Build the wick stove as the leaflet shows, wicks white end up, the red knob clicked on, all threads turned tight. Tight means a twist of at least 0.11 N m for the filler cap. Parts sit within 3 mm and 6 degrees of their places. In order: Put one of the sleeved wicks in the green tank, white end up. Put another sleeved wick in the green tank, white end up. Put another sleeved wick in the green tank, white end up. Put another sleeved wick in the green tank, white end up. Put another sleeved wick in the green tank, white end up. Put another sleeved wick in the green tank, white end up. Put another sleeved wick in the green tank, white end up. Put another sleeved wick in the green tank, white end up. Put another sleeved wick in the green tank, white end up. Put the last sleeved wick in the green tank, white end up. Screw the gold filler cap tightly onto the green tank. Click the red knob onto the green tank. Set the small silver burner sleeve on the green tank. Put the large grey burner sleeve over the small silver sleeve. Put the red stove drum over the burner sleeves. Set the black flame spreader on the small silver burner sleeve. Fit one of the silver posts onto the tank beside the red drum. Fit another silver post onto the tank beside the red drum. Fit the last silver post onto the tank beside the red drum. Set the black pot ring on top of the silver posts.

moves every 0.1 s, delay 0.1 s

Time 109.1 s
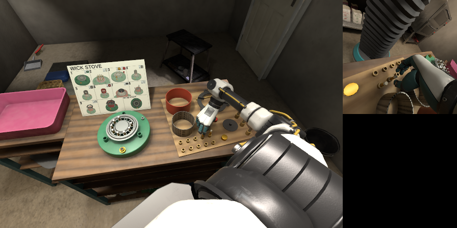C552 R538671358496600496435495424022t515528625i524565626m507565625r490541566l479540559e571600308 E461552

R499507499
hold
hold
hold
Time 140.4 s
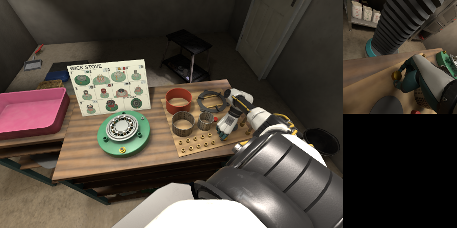C552 R566685357500600500435500424014t515527624i515568625m506544569r490540561l479540555e571599308 E461552

Rt500511497m500500497r500501497l500501498
Rt501511497m500500497l500501498
Ri502489497m500500497r500501498l500501498
R500497498t501511497i502488497m500501498r500501498
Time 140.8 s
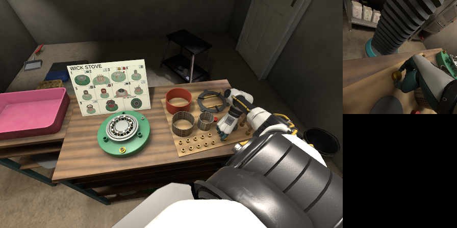C552 R566685357500600500435500424014t515527624i515568625m507544565r490541558l478541552e571599308 E461552

Rt501512497l500501499
Rr499501499
Rr499501499
Rt501513497i502487497
Rr500501500
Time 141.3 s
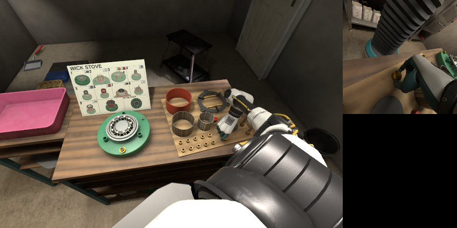C552 R566685357500600500435500424014t515527624i515568625m507545563r490542556l478542551e572599308 E461552

R497492499
R492482500
R480474500499500499500
R462471498498500500500
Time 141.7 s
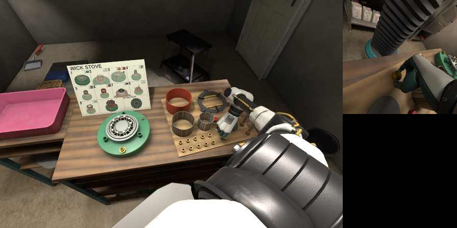C552 R564681357500600500435500424014t515527624i516568625m507545563r490543556l478542551e574598307 E461552

R445475496497499500500
R436479493497499500500
R433484490497499500500
R434487487
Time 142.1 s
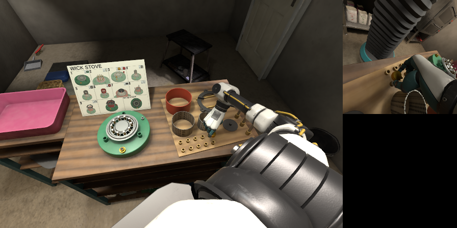C552 R544673355501600497436498423014t515527624i516568625m507545563r490543556l478542551e576597306 E461552

R433489485499499500500
R434489485
R433490484
R434491484
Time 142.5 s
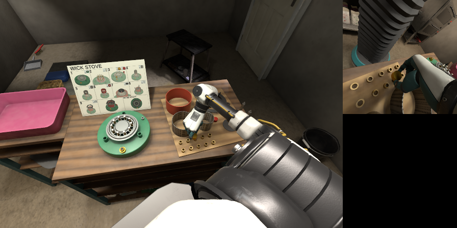C552 R519669350501600496437497422014t515527624i516568625m507545563r490543556l478542551e568606304 E461552

R433492485501501501500
R433493486501502501500
R434494486501502501500
R434494486501502501500
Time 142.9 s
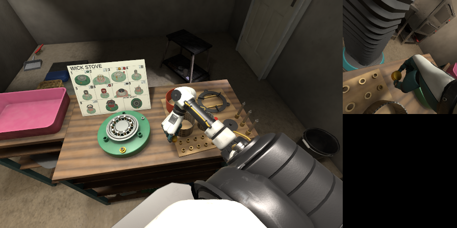C552 R491666344500600497436497423014t515527624i516568625m507545563r490543556l478542551e544620299 E461552

R433495486501502501500
R434495487501502501500
R433496486
R434496486
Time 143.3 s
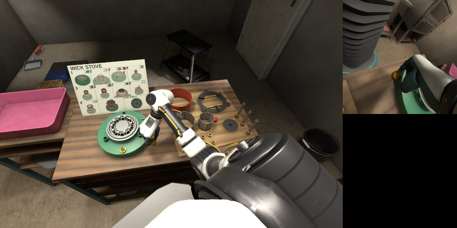C552 R469665340499600497434497425014t515527624i516568625m507545563r490543556l478542551e525624295 E461552

R435497485501500500500
R437497486t503513497
R446500488502499499500
R459504491503498499500
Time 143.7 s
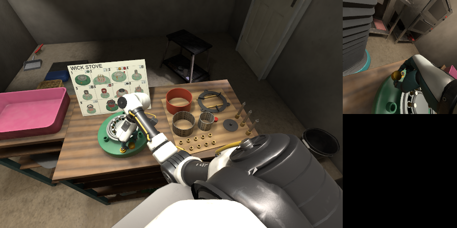C552 R444665335499600498434498425014t516527624i516568625m507545563r490543556l478542551e502622290 E461552

R475505494
R489503497
hold
Rt500513496i501487496
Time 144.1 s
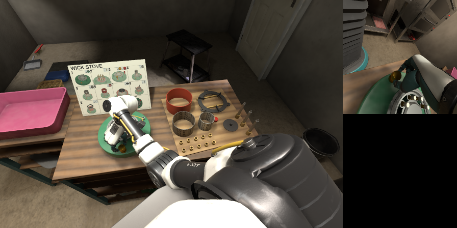C552 R436667333500600500435500424014t517527624i516568625m507545563r490543556l478542551e492618289 E461552

hold
hold
hold
hold
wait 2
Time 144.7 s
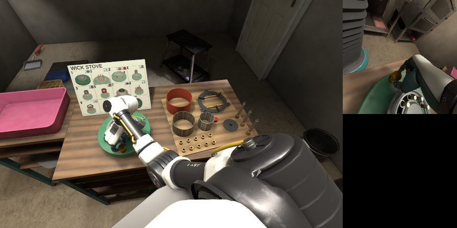C552 R436667333500600500435500424014t516527624i515567625m507545563r490543556l478542551e491618289 E461552

R501499499
hold
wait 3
R499500500501500500500
R498502501503500500500
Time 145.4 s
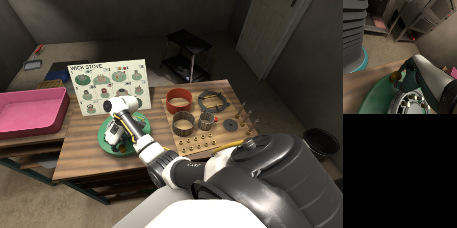C552 R436667333500600500435500424014t516527624i515567625m507545563r490543556l478542551e492618289 E461552

R497503501
R498504499
R499505499
R500505499t500513497
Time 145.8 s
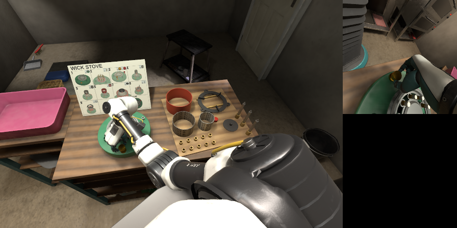C552 R435669334500600503435502424014t516527624i515567625m507545563r490543556l478542551e491618288 E461552

R501505499
R500504499
R500504499
R500498499
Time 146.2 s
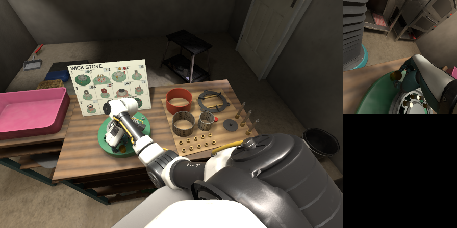C552 R435671334499600503435502424014t516527624i515567624m507545563r490543556l478542551e491618289 E461552

hold
hold
hold
hold
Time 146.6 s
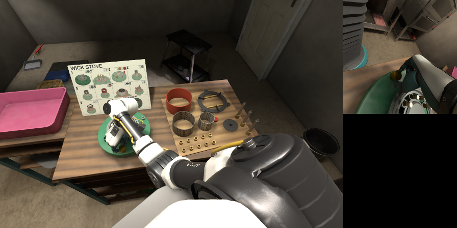C552 R435670334500600502435502424014t515527624i515567625m507545563r490543556l478542551e491618288 E461552

hold
Rt501509498i501491498m500500501r500500501l500500501
Rt500498500i500502500m500500502
Rt499495500i501505500m500500503r500499502l500499502
Rt494497500i505503500r500499502
Rt488501500i512499500m500500502r500499502l501499502
Rt484506500i515494500m500500502r500500502
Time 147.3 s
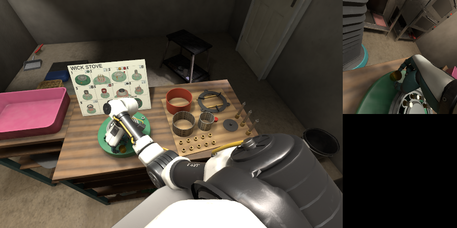C552 R435670334500600502435502424020t511523624i519571625m507545566r490542559l478541553e491618288 E461552

Rt487508500i512492500
Rt496509500i504491499r500500501l500500501
Rt505511499i496489498m500500501r500500501
Rt510513499i492487497
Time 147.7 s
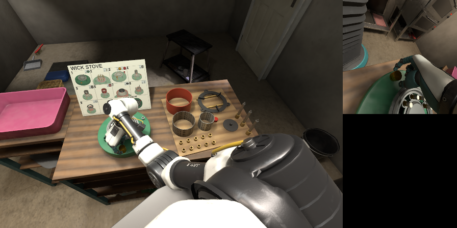C552 R435670334500600502435502424007t498532624i533563625m506545568r490542560l478541555e491618288 E461552

Rt511507500m500500501r500500501
Rt510505500i493489497l501500501
Rt510506499i493489496
Rt510506498i492489496m500500501
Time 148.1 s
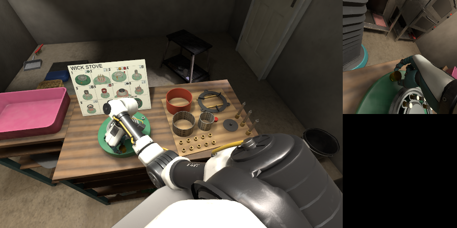C552 R435670334500600502435502424006t503534625i529564626m506545569r490542561l478541555e491618289 E461552

Rt511507497i492489495
Rt512508496i493489495
Rt511510496i493488495
Rt511512496i495487496
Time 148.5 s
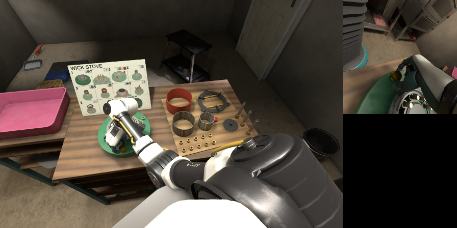C552 R435670334500600502435502424012t511529624i519567625m506545570r490542562l479541556e491618288 E461552

Rr500500501
R501497498t503499500i498500500
Rt502496500i499503500
Rt501495500i499504500
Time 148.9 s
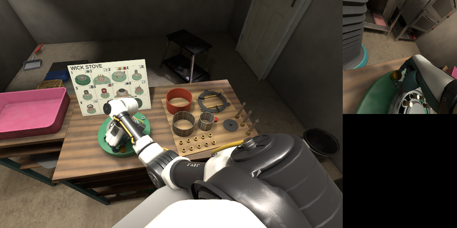C552 R435670334500600502435502424016t516526624i515569625m507545570r490542562l479541556e491618288 E461552

Rt498497500i502503500
Rt490500500i509500500
Rt484504500i515495500
Rt483508500i515492500
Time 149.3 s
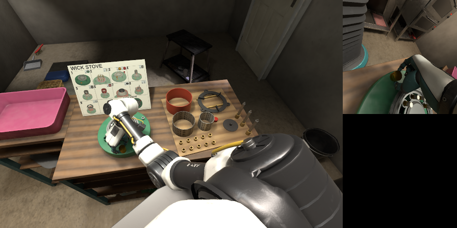C552 R435670334500600503435502424019t510523624i521571625m507545570r490542562l479541556e491618288 E461552

Rt491509499i508492499
R500499499t501511499i499490498
Rt509512499i494487497
Rt510511499i492486497
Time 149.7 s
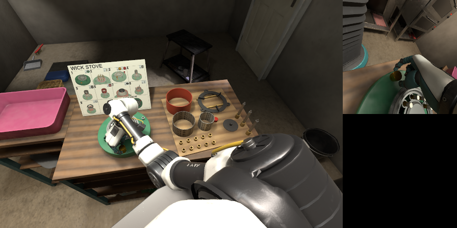C552 R435670334500600502435502424004t500535624i532563625m507545570r490542562l479541556e491618288 E461552

Rt510506500i493489497
Rt510506499
Rt511506499i493489496
Rt512507498i492489496
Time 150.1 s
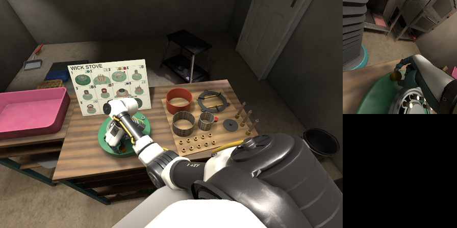C552 R435670334500600502435502424006t503533624i529564626m507545570r490542562l479541556e491618289 E461552

Rt512508497i491489495
Rt512509496i492489495
Rt511511496i493488495
Rt510512496i496487496
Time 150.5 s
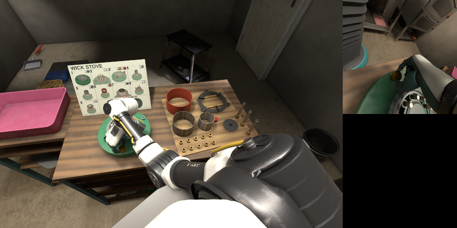C552 R435670334500600502435502424013t511528624i519567625m507545570r490542562l479541556e491618288 E461552

Ri499487497
Rt502498500i499501500
Rt501495500i499504500
Rt499495500i500504500
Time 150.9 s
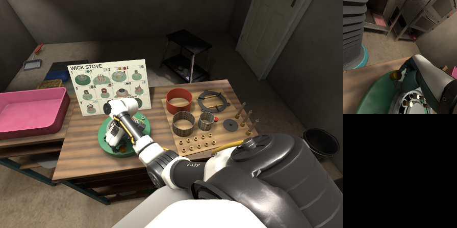C552 R435670334500600503435502424015t516526624i515569625m507545570r490542562l479541556e491618288 E461552

Rt493498500i506502500
Rt486502500i513497500
Rt483507500i516493500
Rt488509500i512491500
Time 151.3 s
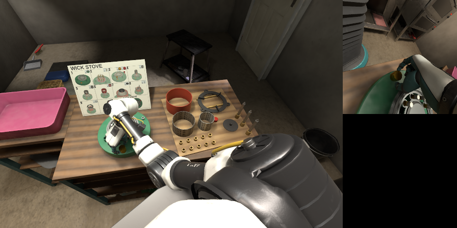C552 R435670334500600503435502424018t506524624i525570625m507545570r490542562l479541556e491618288 E461552

Rt497510500i503491499
Rt506511499i495488497
Rt510512498i492486496
Rt510506500i493489497
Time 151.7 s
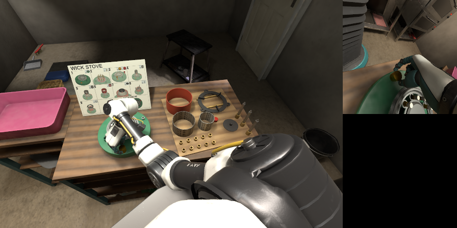C552 R435670334500600502435502424003t500535624i532563625m507545570r490542562l479541556e491618288 E461552

Rt510505500i493489497
Rt511506499i493489496
Rt511507498i492489496
Rt512507497i492489495
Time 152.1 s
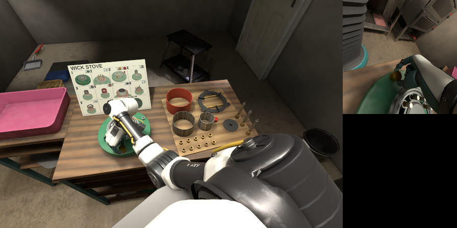C552 R435670334500600502435502424008t504532624i527565626m507545570r490542562l479541556e491618288 E461552

Rt512509496i492489495
Rt511510496i493488495
Rt510512496i495487496
Rt509513497
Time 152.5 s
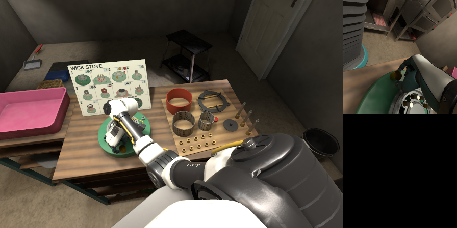C552 R435671334500600502435502424013t512528624i518567625m507545570r490542562l479541556e491618288 E461552

Rt503499500i498500500
Rt502496500i499503500
Rt501495500i499504500
Rt496497500i503502500
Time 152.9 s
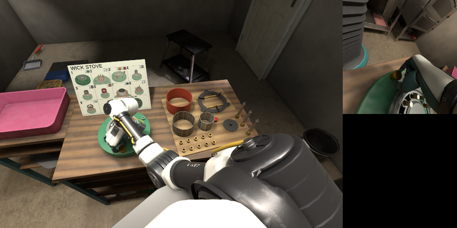C552 R435670334500600503435502424018t517524624i514570625m507545570r490542562l479541556e491618288 E461552

Rt488500500i510499500
Rt483505500i516495500
Rt485508500i515492500
Rt494509499i507491499
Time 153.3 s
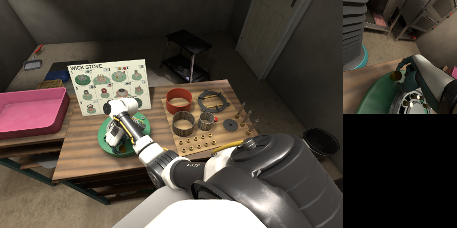C552 R435670334500600503435502424016t502526625i528568625m507545570r490542562l479541556e491618288 E461552

Rt503511499i498489498
Rt509513499i492487497
Rt511508500
Ri493489497
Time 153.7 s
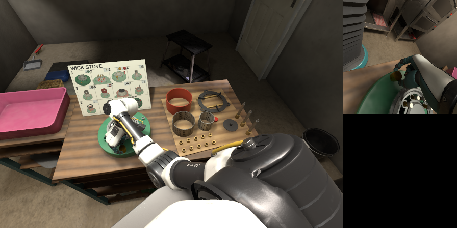C552 R435670334500600502435502424003t501535624i531563625m507545570r490542562l479541556e491618288 E461552

R500499500t510506499i493489496
Rt510506498i492489496
Rt511507497i492489495
Rt512508497i492489495
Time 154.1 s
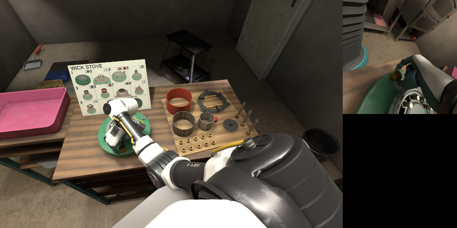C552 R435670334500600502435502424008t505532624i526565626m507545570r490542562l479541556e491618289 E461552

Rt512510497i493488496
Rt511511496i494488496
Rt509512496
Rt504499500i498500500
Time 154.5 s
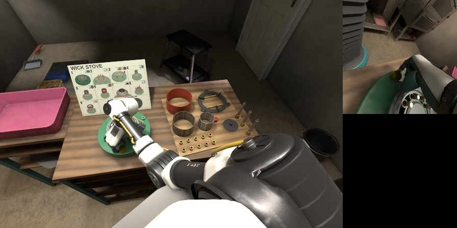C552 R435671334500600502435502424013t514528624i516567625m507545570r490542562l479541556e491618288 E461552

Rt502497500i499502500
Rt501495500i499504500
Rt499497500i501503500
Rt491499500i507501500
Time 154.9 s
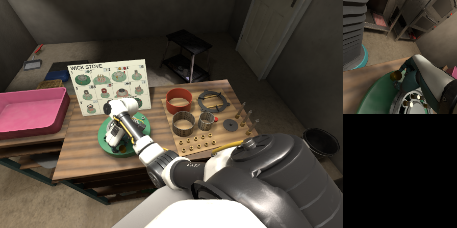C552 R435670334500600503435502424019t517524624i515571625m507545570r490542562l479541556e491618288 E461552

Rt485503500i514496500
Rt483508500i516492500
Rt489509499i510492499
Rt499510499i501490498
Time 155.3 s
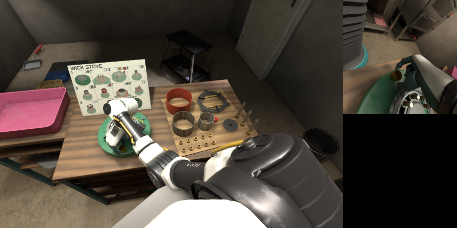C552 R435670334500600502435502424011t498529624i533565625m507545570r490542562l479541556e491618288 E461552

Rt507512499i494488497
Rt510512499i492486497
Rt510506500i493489497
Rt510506499
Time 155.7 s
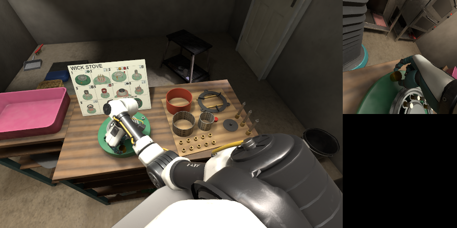C552 R435670334500600502435502424004t501535624i531562625m507545570r490542562l479541556e491618288 E461552

Rt511506499i493490496
Rt511507498i492490496
Rt512507497i491489495
Rt512509497i492488496
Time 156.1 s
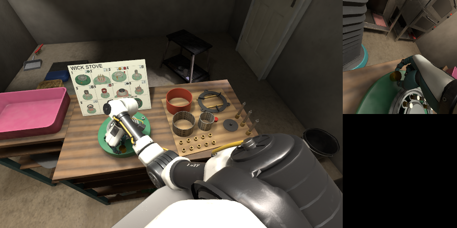C552 R435670334500600502435502424009t506531624i526566625m507545570r490542562l479541556e491618288 E461552

Rt511510496i493488496
Rt510512496
Rt508513496
Rt503499500i499501500
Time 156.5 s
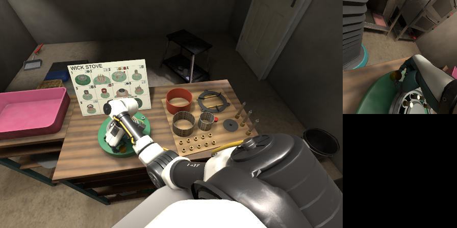C552 R435671334500600502435502424013t515528624i516567625m507545570r490542562l479541556e491618288 E461552

Rt502496500i499504500
Rt500495500i499504500
Rt494497500i504502500
Rt487501500i512498500
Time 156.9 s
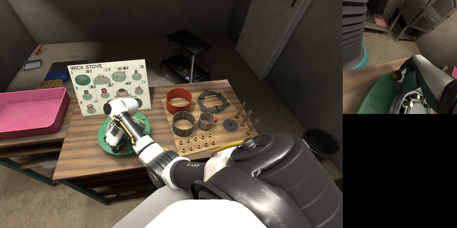C552 R435670334500600503435502424020t516523624i515571625m507545570r490542562l479541556e491618288 E461552

R499499499t483506500i516494500
Rt486508499i513492499
Rt495510500i505491499
Rt505511499i497489498
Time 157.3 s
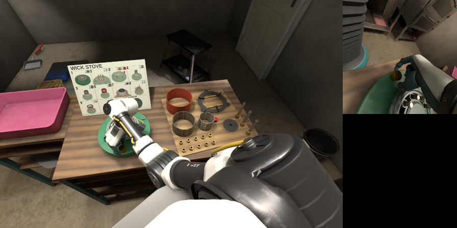C552 R435671334500600502435502424011t498529624i533565625m507545570r490542562l479541556e491618288 E461552

Rt510513499i492486497
Rt510507500i492488497
Rt510506500i493489497
Rt510506499i493490496
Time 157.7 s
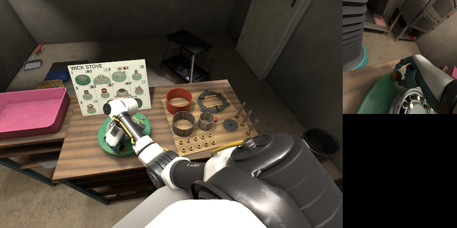C552 R435670334500600502435502424005t502534625i530563625m507545570r490542562l479541556e491618289 E461552

Rt511507498i493489496
Rt512507497i492489495
Rt512508497i492489496
Rt512510496i493488495
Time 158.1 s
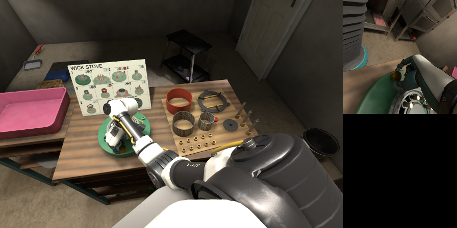C552 R435671334500600502435502424011t507530624i524566625m507545570r490542562l479541556e491618288 E461552

Rt510512496i494487496
Rt509513496i497487496
Rt504499500i497500500
Rt502497500i499503500
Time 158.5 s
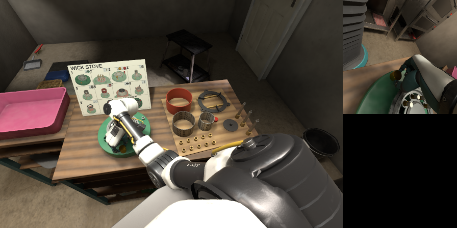C552 R435671334500600502435502424014t516527624i515567625m507545570r490542562l479541556e491618288 E461552

Rt501495500i499504500
Rt498497500i502503500
Rt490499500i509500500
Rt484504500i515496500
